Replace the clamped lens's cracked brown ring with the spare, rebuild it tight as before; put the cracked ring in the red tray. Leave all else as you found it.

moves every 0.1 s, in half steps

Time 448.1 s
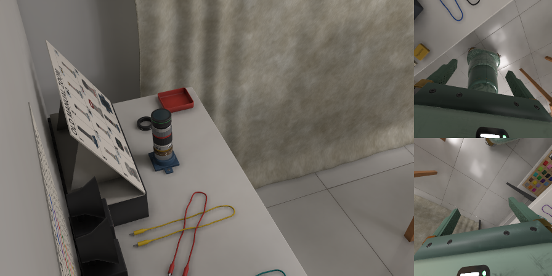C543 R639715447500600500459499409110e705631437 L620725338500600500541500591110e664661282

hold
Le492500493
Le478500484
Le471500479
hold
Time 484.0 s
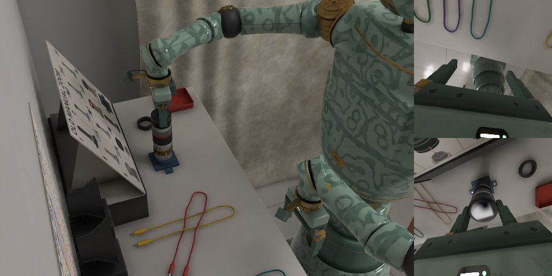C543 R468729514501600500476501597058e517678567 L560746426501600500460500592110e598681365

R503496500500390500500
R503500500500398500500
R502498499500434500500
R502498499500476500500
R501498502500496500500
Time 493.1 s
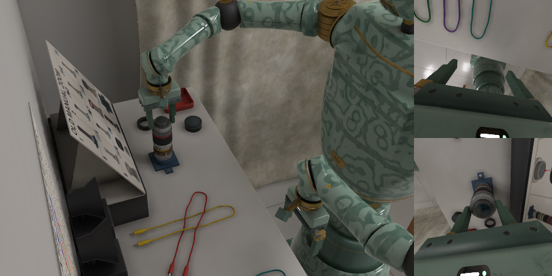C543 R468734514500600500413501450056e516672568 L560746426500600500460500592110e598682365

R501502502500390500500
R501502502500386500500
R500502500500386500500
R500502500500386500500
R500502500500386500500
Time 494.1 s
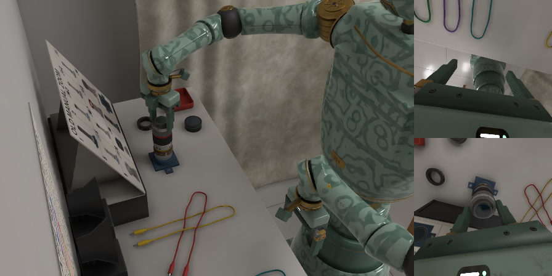C543 R468734514500600500584500446056e517679568 L560746426500600500460500592110e598682365

R500502500500386500500
R500502500500386500500
R500502500500386500500
R500502500500386500500
R500502500500386500500
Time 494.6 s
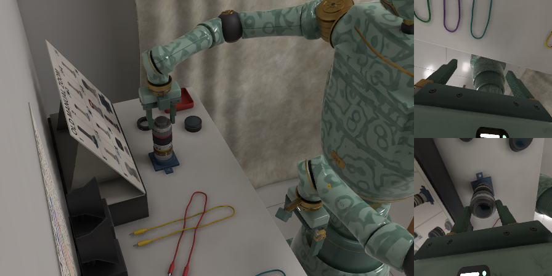C543 R468734514500600499594500534056e518682567 L560746426500600500460500592110e598682365

R500502500500386500500
R502502499501388502500
R502502499501388502500
R502502499502386499500
R502502499502386499500
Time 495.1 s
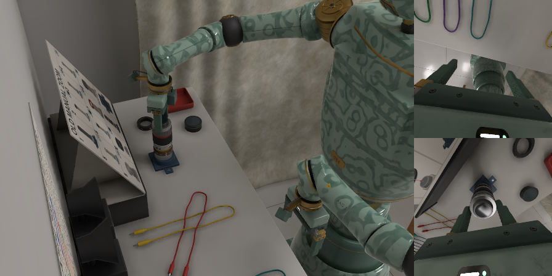C543 R468734514499600499519501598056e519685566 L560746426500600500460500592110e598682365

R502502499500386500500
R502502499500388500500
R502502499500386500500
R502502499500394500500
R502502499500432500500
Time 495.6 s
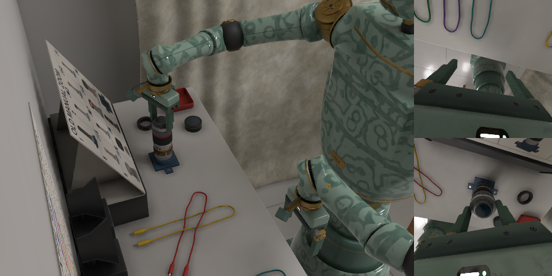C543 R468734514500600500420500560056e519688565 L560746426500600500460500592110e598682365

hold
R502502499500494500500
hold
hold
R500500500
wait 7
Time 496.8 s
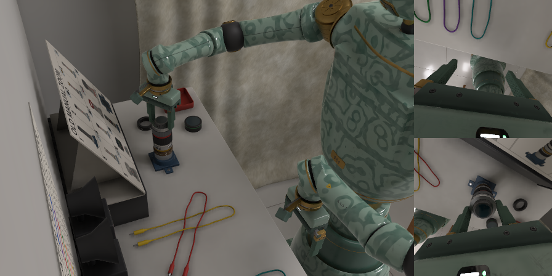C543 R468734514500600500414500551056e520688565 L560746426500600500460500592110e598682365

R500500500500504500517
R500500500500518500500
R502502499500538500500
R503500500500570500500
R501498502500596500500
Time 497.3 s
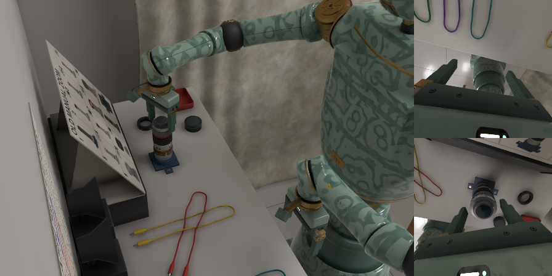C543 R468735514500600500432500573073e519688565 L560746426500600500460500592110e598682365

R501498502500610500500
R500498500500612500500
R500500500500612500500
R500500500500612500500
R501498502498612501500
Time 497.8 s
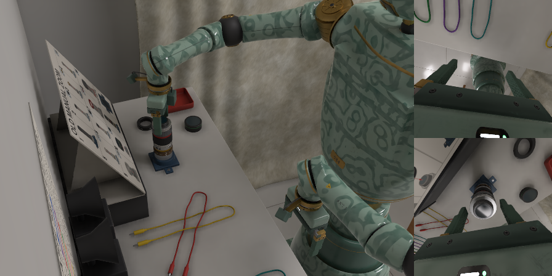C543 R468735514500600500526500596073e518684566 L560746426500600500460500592110e598682365

R501498502500612500500
R501498502500612500500
R502500499500612500500
R502498499500612500500
R500498500500612500500
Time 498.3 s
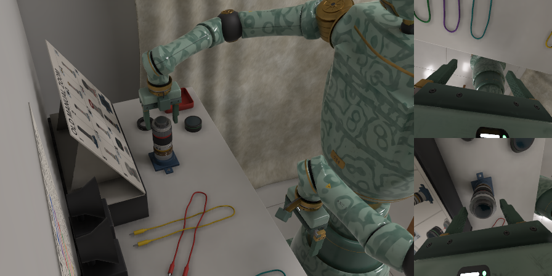C543 R468735514500600500596500527073e518681567 L560746426500600500460500592110e598682365

R500500500500612500500
R501500502500612500500
R501498502500610500500
R501498502500612500500
R501500502500614500500
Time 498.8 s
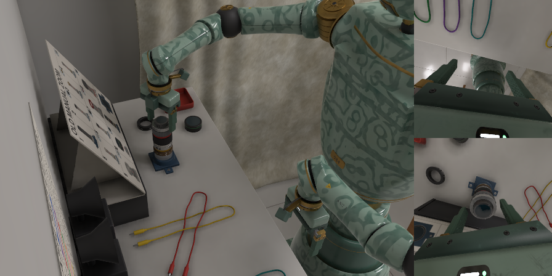C543 R468735514500600500573500431073e517677568 L560746426500600500460500592110e598682365

R500498500500610500500
R502498499500612500500
R502498499498612501500
R503500500498612501500
R500498500500610500500
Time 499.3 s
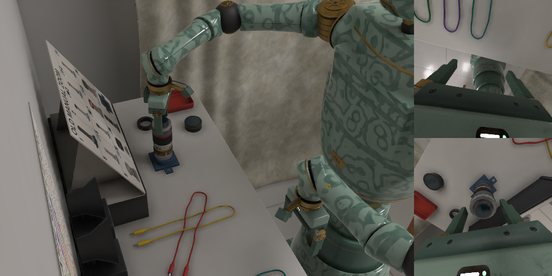C543 R468735514500600500479500402073e517674568 L560746426500600500460500592110e598682365

R500498500500612500500
R502500499500612500500
R503500500500612500500
R501498502500604500460
R500498500498564501460
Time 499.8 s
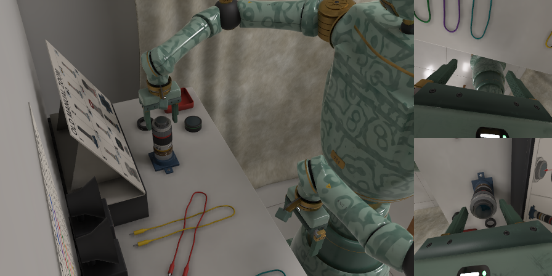C543 R468735514501600500406501466057e516671568 L560746426500600500460500592110e598682365

R500498500500520500460
R501498502500484500490
R501498502500460500490
R501498502500430500490
R501498502500404500500
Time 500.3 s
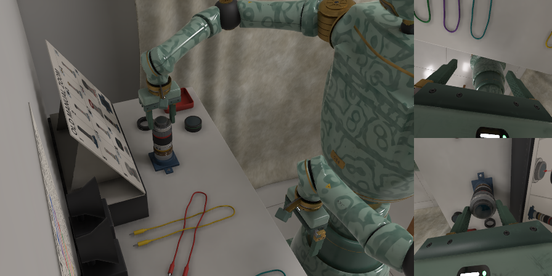C543 R468735514501600500414501450057e516672568 L560746426501600500460500592110e598682365

R501498502500390500500
R500498500500388500500
R500498500500388500500
R501498502500388500500
R501498502500388500500
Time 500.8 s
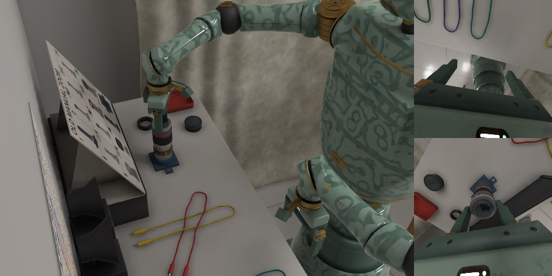C543 R468735514500600500497500400057e517675568 L560746426500600500460500592110e598682365

R501498502500388500500
R500498500500388500500
R500498500500388500500
R500498500500388500500
R501498502500388500500
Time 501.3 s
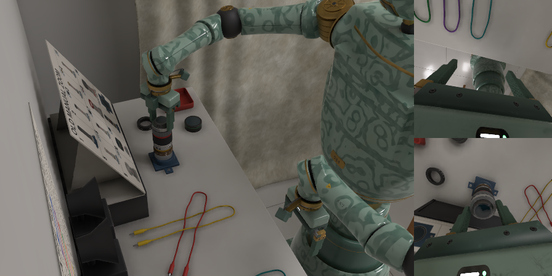C543 R468734514500600500585500447057e517679568 L560746426500600500460500592110e598682365

R501498502500388500500
R501498502500390500500
R500498500500388500500
R500498500500388500500
R500498500500388500500
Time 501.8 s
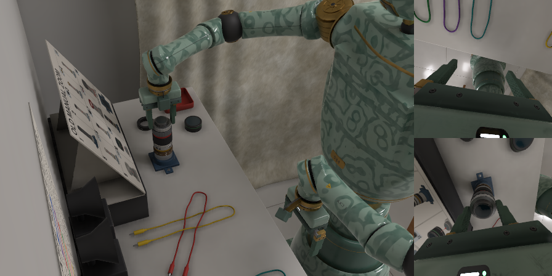C543 R468734514500600499589501545057e518682567 L560746426500600500460500592110e598682365

R500498500500388500500
R500498500500388500500
R500498500501388502500
R500498500501388502500
R501498502500388500500
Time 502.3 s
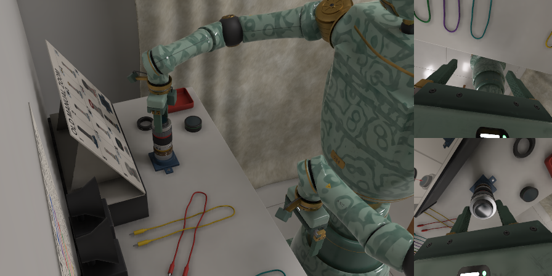C543 R468734514500600499518501598057e519685566 L560746426500600500460500592110e598682365

R503498500502388499500
R502498499502388499500
R502498499501388502500
R502498499501394502500
R501498502500434500500
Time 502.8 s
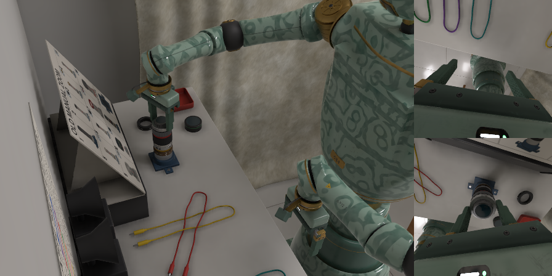C543 R468734514500600500426501567057e519688565 L560746426501600500460500592110e598682365

R501498502500474500500
hold
hold
R502498499500520500516
R502498499500542500500
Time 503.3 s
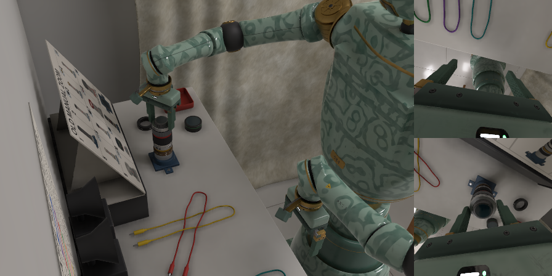C543 R468734514500600500416500554072e519688565 L560746426501600500460500592110e598682365

R501500502500572500500
R501500502500596500500
R500498500500608500500
R500498500501612502500
R500500500501612502500
